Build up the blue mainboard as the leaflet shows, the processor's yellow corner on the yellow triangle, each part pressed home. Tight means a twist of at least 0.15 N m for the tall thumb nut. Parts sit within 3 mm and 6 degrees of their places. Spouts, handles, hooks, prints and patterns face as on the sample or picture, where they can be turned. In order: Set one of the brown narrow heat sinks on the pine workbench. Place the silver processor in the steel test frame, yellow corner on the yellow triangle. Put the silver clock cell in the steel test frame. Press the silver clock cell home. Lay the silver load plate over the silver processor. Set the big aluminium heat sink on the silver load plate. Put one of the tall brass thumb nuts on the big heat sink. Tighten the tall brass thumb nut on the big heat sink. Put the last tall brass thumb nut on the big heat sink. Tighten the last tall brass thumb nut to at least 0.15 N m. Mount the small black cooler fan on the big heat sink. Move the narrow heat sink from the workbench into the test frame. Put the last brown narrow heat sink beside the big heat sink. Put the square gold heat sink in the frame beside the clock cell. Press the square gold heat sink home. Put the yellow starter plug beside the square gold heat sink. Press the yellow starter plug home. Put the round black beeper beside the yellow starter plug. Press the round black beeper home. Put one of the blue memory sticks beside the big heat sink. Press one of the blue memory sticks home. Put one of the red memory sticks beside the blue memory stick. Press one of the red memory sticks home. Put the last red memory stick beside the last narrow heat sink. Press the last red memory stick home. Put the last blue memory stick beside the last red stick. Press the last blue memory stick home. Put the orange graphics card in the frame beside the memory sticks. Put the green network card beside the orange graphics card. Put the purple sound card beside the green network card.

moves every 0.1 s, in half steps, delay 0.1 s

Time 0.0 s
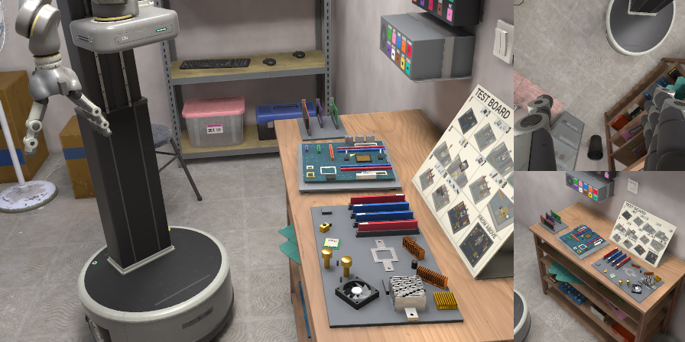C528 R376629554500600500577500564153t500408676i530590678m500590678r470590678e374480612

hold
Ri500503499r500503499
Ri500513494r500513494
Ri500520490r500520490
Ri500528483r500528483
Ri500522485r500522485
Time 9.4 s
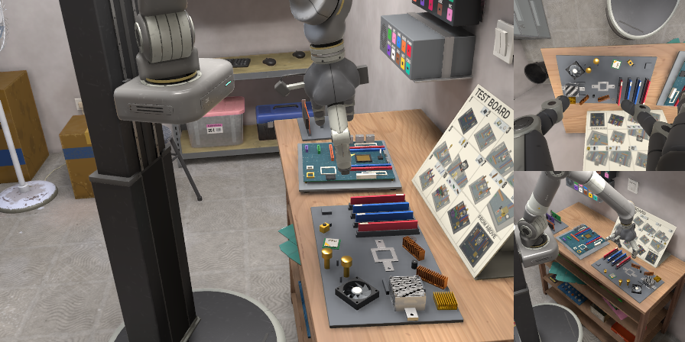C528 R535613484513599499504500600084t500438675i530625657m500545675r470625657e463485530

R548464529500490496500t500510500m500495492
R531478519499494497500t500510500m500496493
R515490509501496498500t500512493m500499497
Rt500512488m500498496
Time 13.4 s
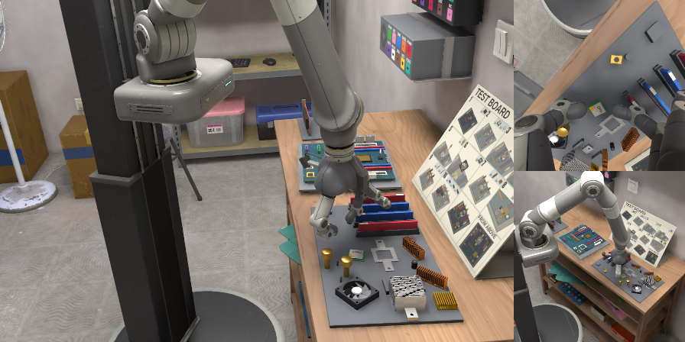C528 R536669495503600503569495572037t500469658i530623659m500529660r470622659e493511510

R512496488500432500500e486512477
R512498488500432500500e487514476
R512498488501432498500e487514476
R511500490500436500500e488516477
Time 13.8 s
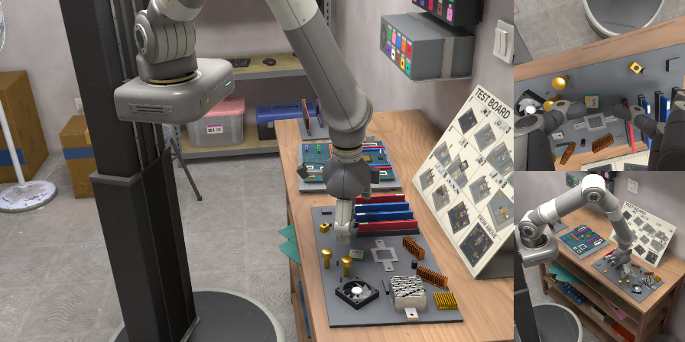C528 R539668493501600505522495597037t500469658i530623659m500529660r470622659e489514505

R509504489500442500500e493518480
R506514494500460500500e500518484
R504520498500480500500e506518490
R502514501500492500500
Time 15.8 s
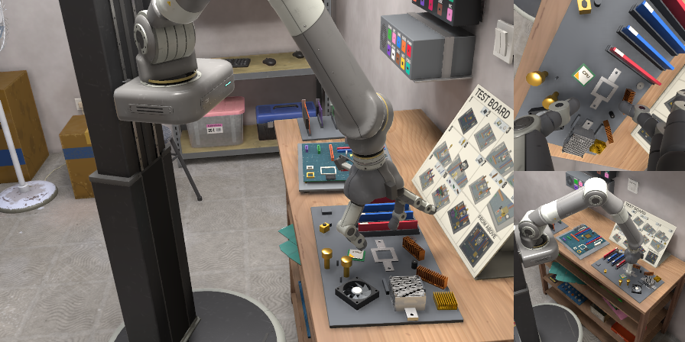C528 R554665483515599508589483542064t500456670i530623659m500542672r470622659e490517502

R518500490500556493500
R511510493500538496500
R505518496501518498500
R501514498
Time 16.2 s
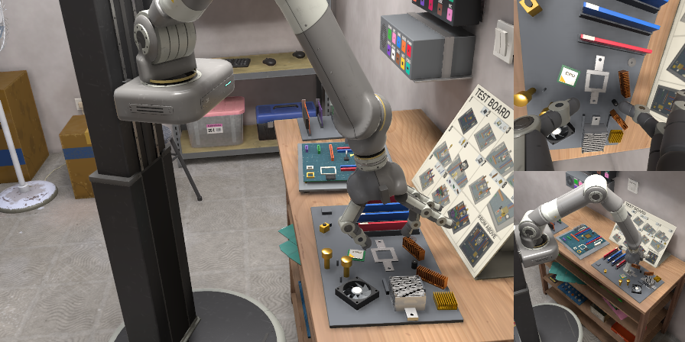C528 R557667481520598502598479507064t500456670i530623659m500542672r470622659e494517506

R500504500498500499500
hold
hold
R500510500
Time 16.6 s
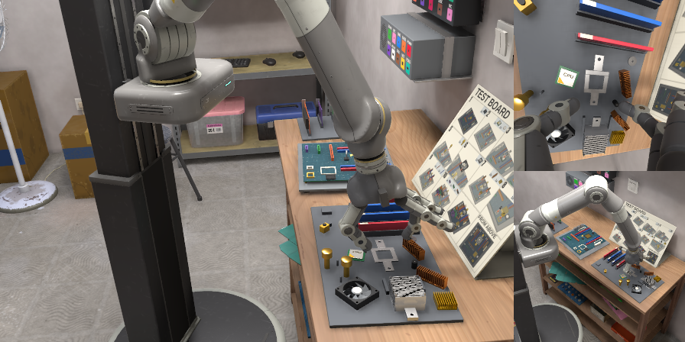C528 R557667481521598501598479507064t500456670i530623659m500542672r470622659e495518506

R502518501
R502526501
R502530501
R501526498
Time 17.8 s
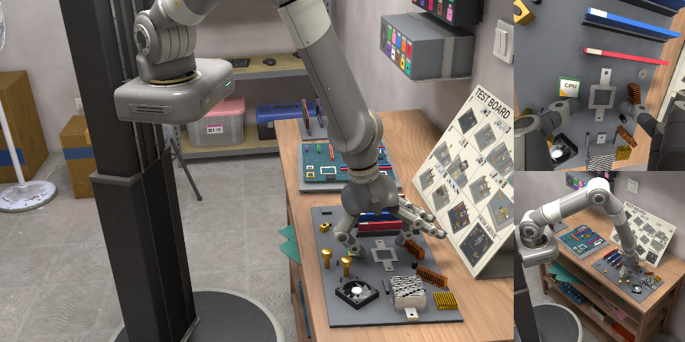C528 R555675486521598501597479507064t500456670i530623659m500542672r470622659e498521505

R495500513
R498488503
R501474498
R501470498
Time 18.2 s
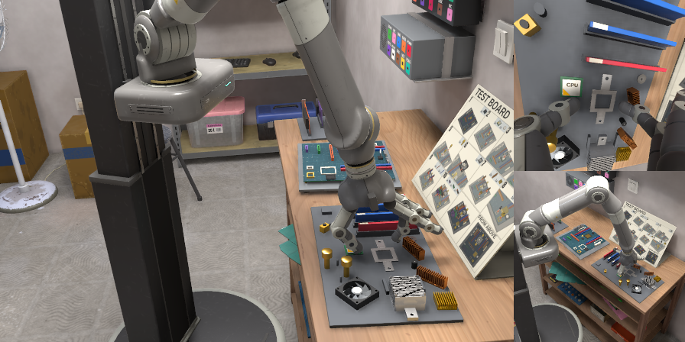C528 R554673488521598501597479507064t500456670i530623659m500542672r470622659e497519507

R500474500
R500484500
hold
hold
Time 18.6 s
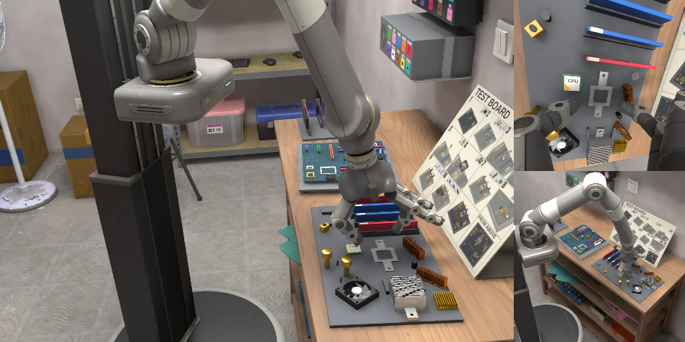C528 R554669488521598501598479507064t500456670i530623659m500542672r470622659e495515509

hold
R501484498
R500468500
R500462500
R500468500
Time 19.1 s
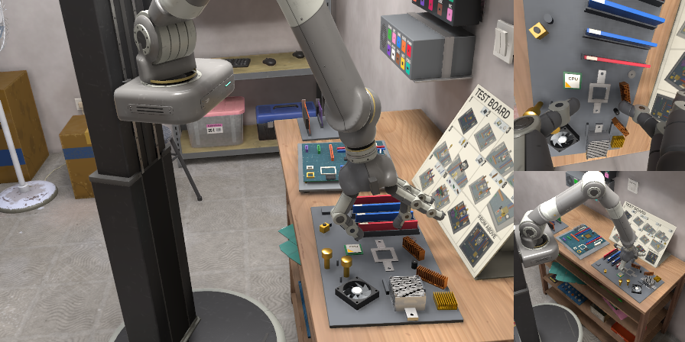C528 R554664488521598501597479507064t500456670i530623659m500542672r470622659e494513510

R500480500
hold
R500500500
hold
Rt500499500
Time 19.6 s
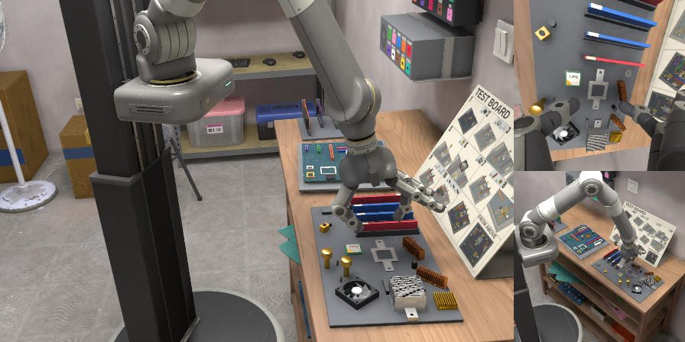C528 R554661488521598501598479507064t500456670i530623659m500542672r470622659e492510511

Rt500493504m500507503
Rt500477509m500522508
Rt500466509m500537507
Rt500460503m500537503
Rm500527499
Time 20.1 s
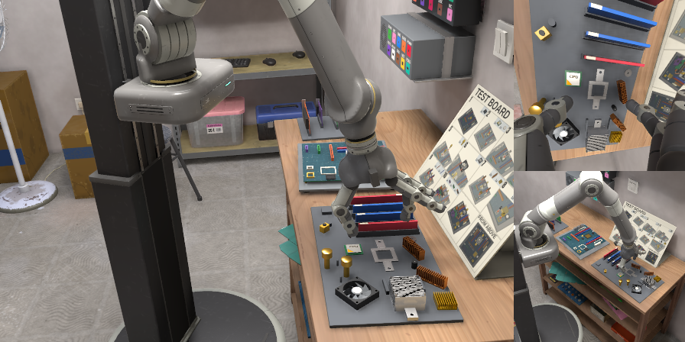C528 R554661488521598501598479507118t500430679i530623659m500571680r470622659e492510511

hold
Rt500493498m500505499
hold
R500500500500502500500t500503499i500502498m500496500r500502498
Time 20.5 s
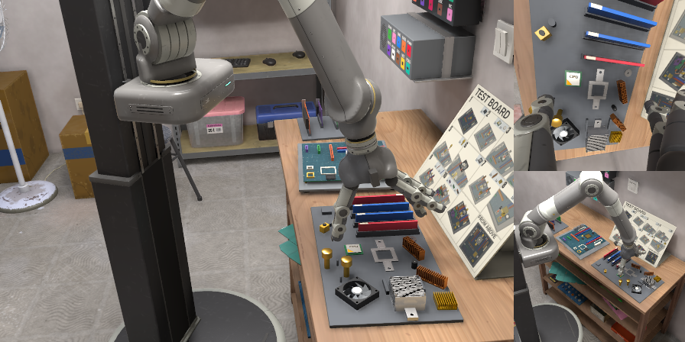C528 R554661488521598501598479507153t500409677i530623659m500591678r470622659e492510511

R503500499500514500500t500511500m500488500
R507500500501528503500t500511499
R512500503500544504500t500510499m500490499r500503497
R515500502500558504500t500508499m500490499
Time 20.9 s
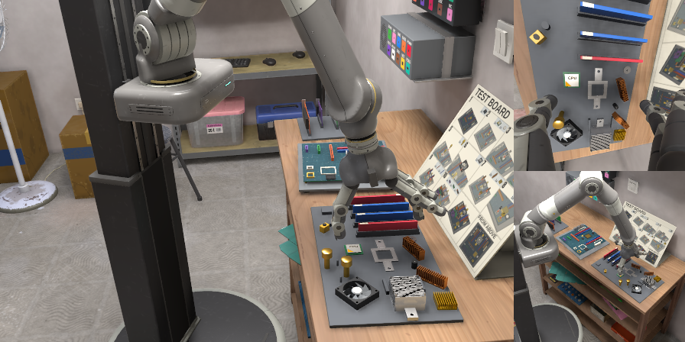C528 R555661488520598499598480496140t500417677i530622659m500580679r470621660e494510514

R518498501501566505500t500507500m500490500
R519498500501570505500t500506500m500489500
R519500500501570505500t500507500m500488500
R518500501502568504500t500507500m500489500
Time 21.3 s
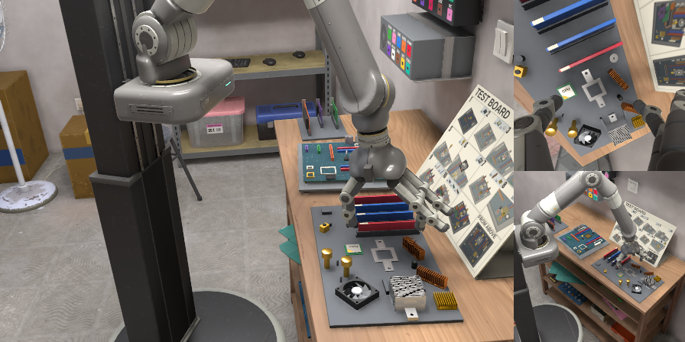C528 R558661488514599492585484449120t500426676i530622659m500568678r470621660e506510527

R516500500502568504500t500508500m500489500
R517500499502570504500t500508500m500488500
R519500500503570502500t500508500m500488500
R516502500503568502500t500509500m500488500
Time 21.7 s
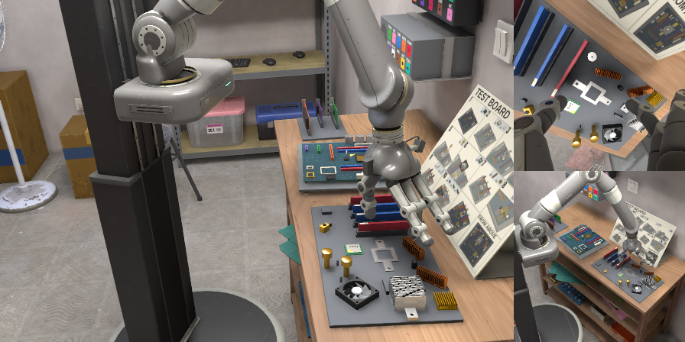C528 R563661488505599489540488409095t500435676i530622659m500552678r470621661e518516542

R514502499503568502500t500509500m500488500
R517500499504568500500t500510500m500488500
R517500499505568499500t500509500m500488500
R515502498505568499500t500509500m500488500
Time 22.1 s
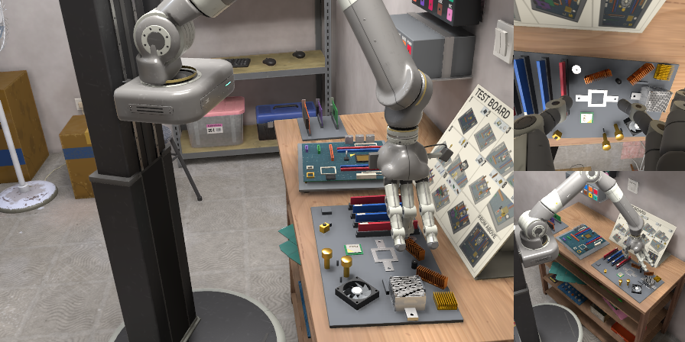C528 R566661488500600491494491401074t500443676i530622659m500540678r470621661e523521548

R515502498505570499500t500511500m500487500
R517502499504570498500t500511500m500494500
R517504499504568498500t500512500m500494500e521532520
R516504500504568498500t500512500m500496500
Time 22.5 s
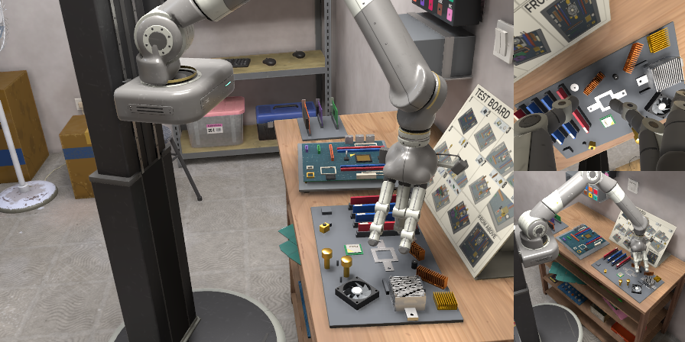C528 R569661488497600496443496418049t500454676i530622659m500527678r470621661e528528551

R515506498502566497500t500513500
R513508498501558494500t500513499
R508516498500540496500t500505498i500502498m500494498
R503520499501520498500t500515495i500499500m500477491r500501499
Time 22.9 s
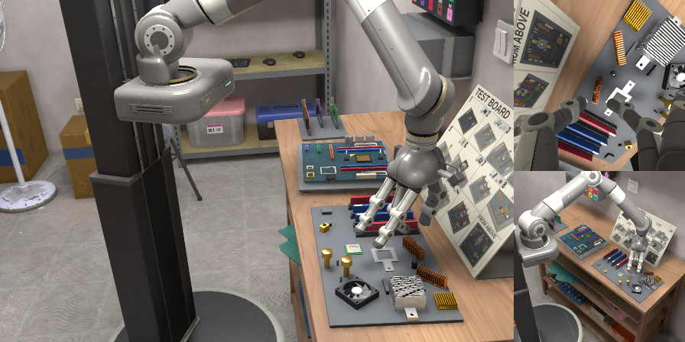C528 R573663487499600500410499456032t500468676i530622659m500523678r470621661e531534555

R502514501500508500500t500503500i500503497m500499500r500504496
R500504500t500512497i500502499m500486495r500502498
Rt500499502i500503497m500513504r500505496
Ri500505496r500503497
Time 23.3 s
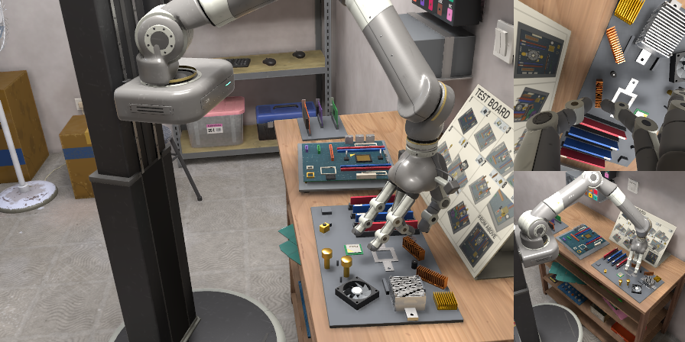C528 R573665487500600500406500465013t500476674i530620661m500512675r470620661e532537555

Rr500505496
Rr500505496
hold
Rr500503497
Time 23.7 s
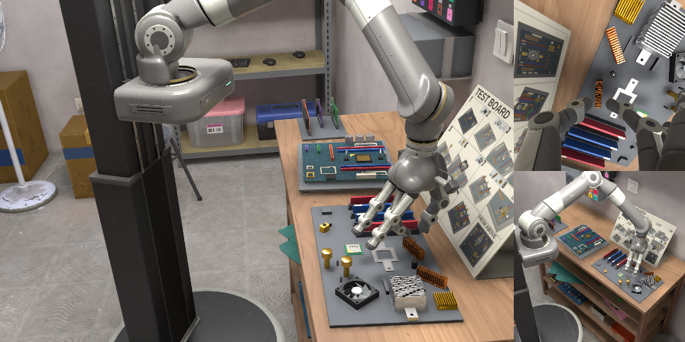C528 R573665487500600500406500465023t500476676i530624657m500522678r470622660e532536555

hold
hold
R500514500
R500528500501502498500
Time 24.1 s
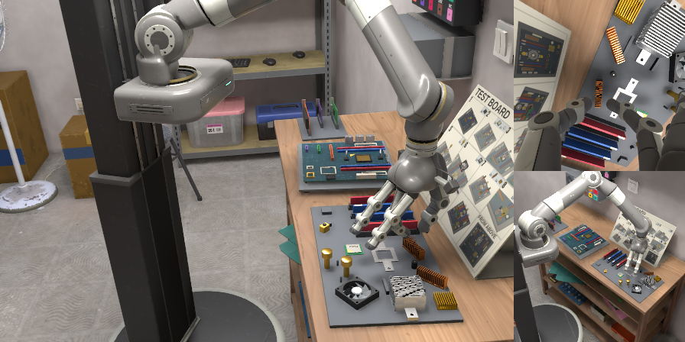C528 R573666487500600500406500465024t500476676i530625657m500522678r470625657e532536555

R500536500
R498538499500500500500
R500530500
R500518500
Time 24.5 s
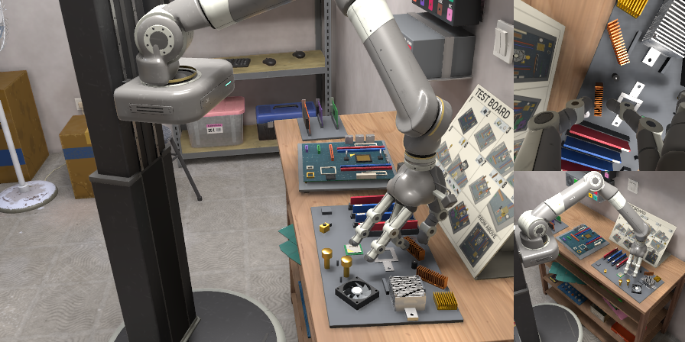C528 R573674487500600500406500465024t500476676i530625657m500522678r470625657e534541553

R500508500
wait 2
Rt500504500m500497500
Rm500496500
Rt500505500
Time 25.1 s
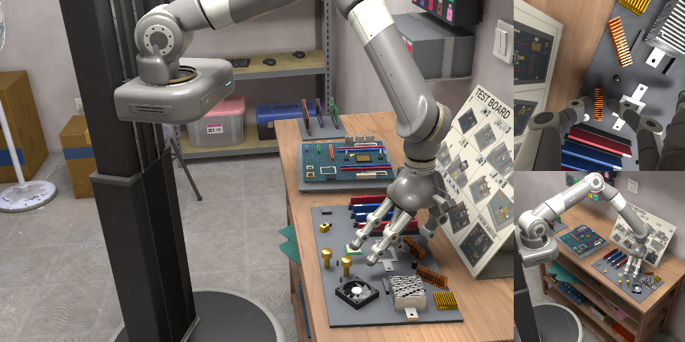C528 R573675487500600500406500465023t500476676i530625657m500522678r470625657e534543552

Rt500505500m500496500
Rt500504500m500496500
Rt500505500m500496500
Rt500500501m500499500
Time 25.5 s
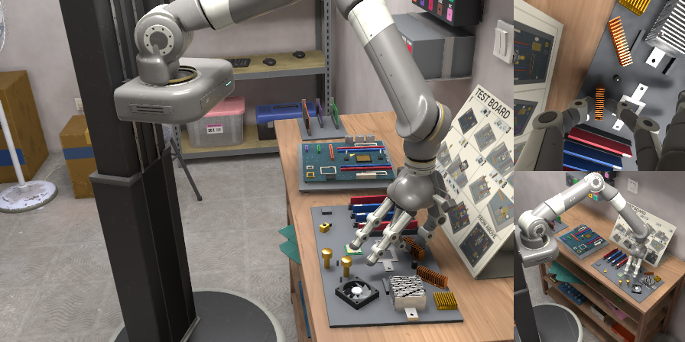C528 R573675487500600500406500465013t500481676i530625657m500517678r470625657e534543552

Rt500508497i500497502m500488495r500497503
Rt500516492i500493506m500475488r500493506
Rt500523488i500493506m500466482
R500496500i500492506m500468483r500492506
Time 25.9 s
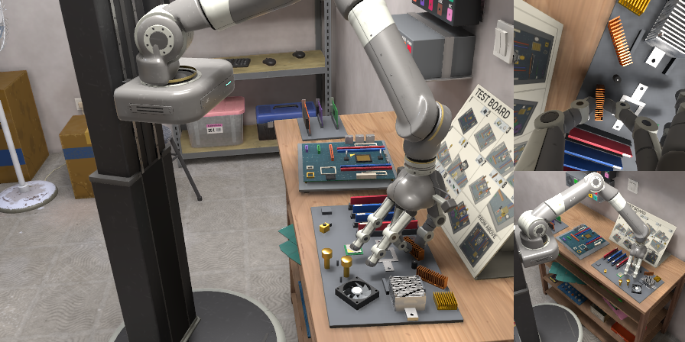C528 R573675487500600500406500465008t500484675i530620660m500515677r470621661e534543552

R500480500t500521490i500492506m500467483r500492506
R499462502500498500500i500492506r500492506
R489450514500490500500i500492505r500492505
R475448530500478500500i500492505r500492505
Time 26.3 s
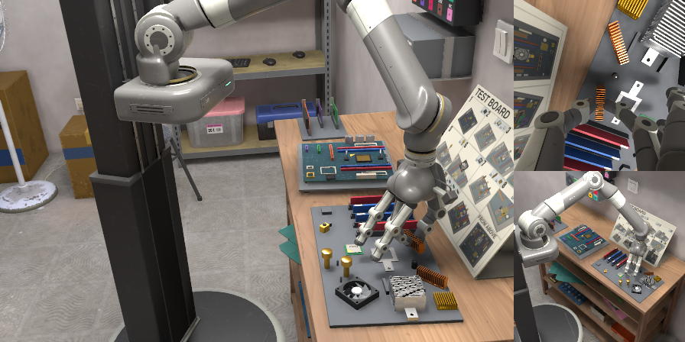C528 R573670488500600500407500464008t500484675i530611668m500515677r470611667e533540553

R461460549500464500500i500492505r500492505
R451474566500454500500i500492505r500492505
R442486577501446503500
R436494583501442503500
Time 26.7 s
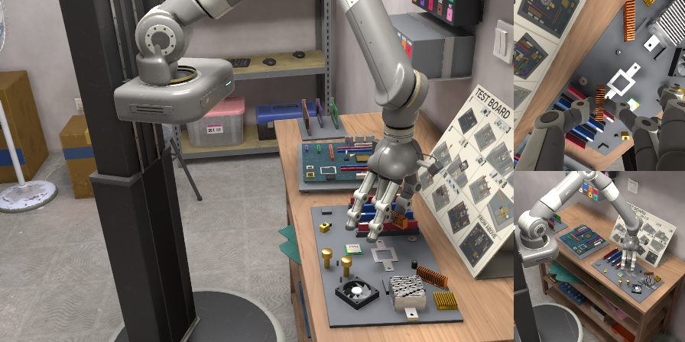C528 R564662500501600500422501438008t500484675i530602674m500515677r470602673e527525559

R435498585502440501500
R435498585502440501500
R435496585499440502500
R437496586499440502500
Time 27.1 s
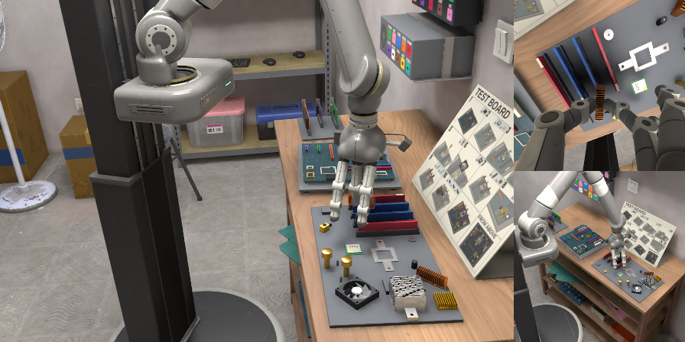C528 R549661519501600500459500409008t500484675i530599675m500515677r470600675e518511562

R437498586502440501500
R436500583502440501500
R438502580502444501500
R442510577502448501500
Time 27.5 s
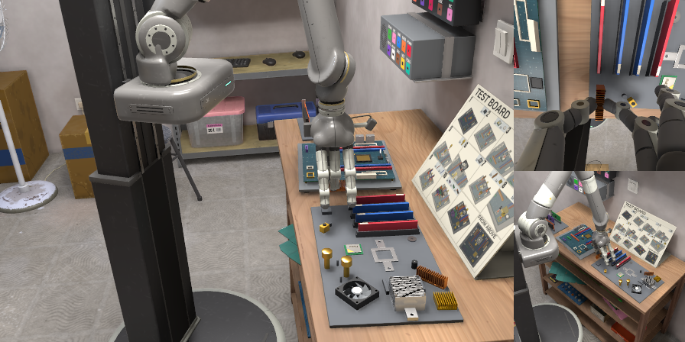C528 R533661540501600500510500401007t500484675i530599675m500515677r470600675e506500564

R453526563501456503500
R465538547501468503500
R480544525502482501500
R493538508
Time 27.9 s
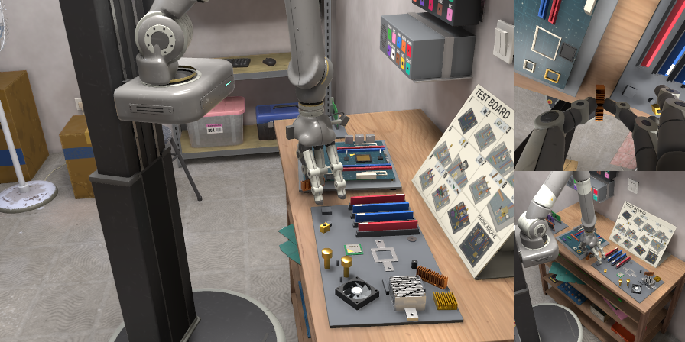C528 R526667551500600500535500406007t500484675i530599675m500515677r470600675e507501562

R497522501
R500506500
hold
hold
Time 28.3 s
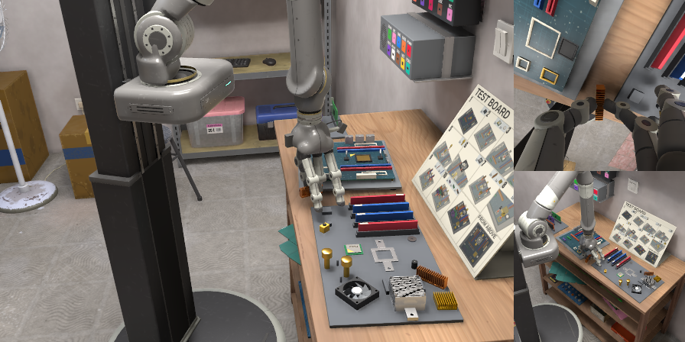C528 R525672551500600500535500406007t500484675i530599675m500515677r470600675e511505557

hold
R500500500
R499504502498500499500
R500510504497498498500
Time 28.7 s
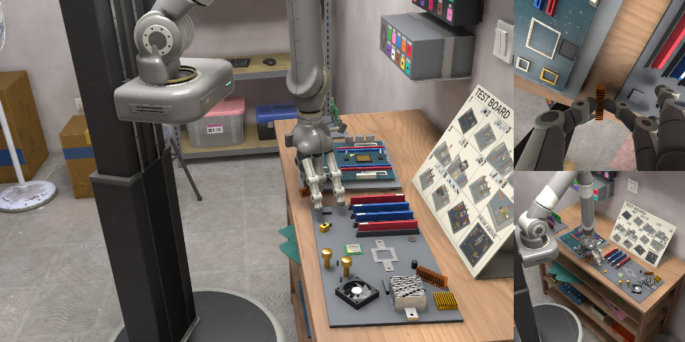C528 R525672551500600500535500406007t500484675i530599675m500515677r470600675e512505557

R500516504497498498500
R499520502
R500520500
R500516500
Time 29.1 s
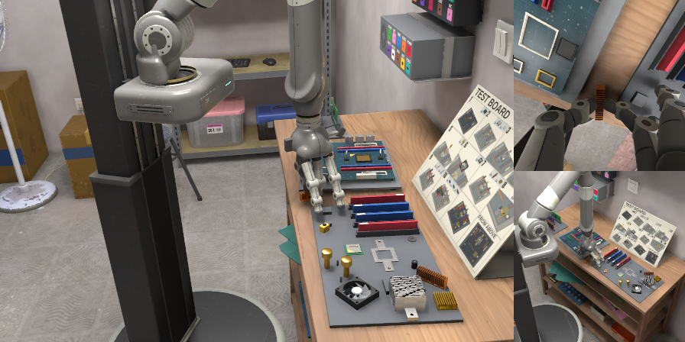C528 R525676552501600498536498407007t500484675i530599675m500515677r470600675e515509555

R500510500
hold
hold
hold
R500500500t500511496m500482493
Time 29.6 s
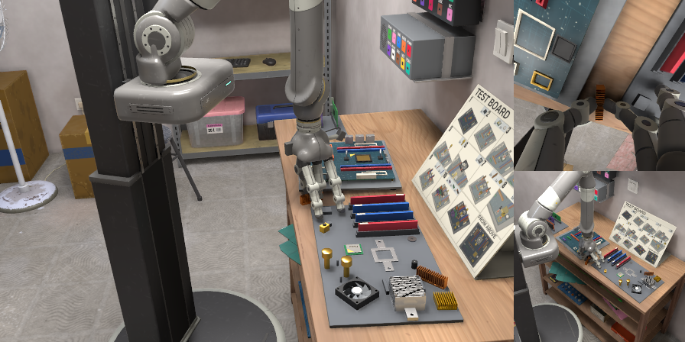C528 R525678552501600498536498407007t500484675i530599675m500515677r470600675e516510554

Rt500500499m500499500
Rt500498500m500501500
Rt500497500m500502500
Rt500497500m500503500
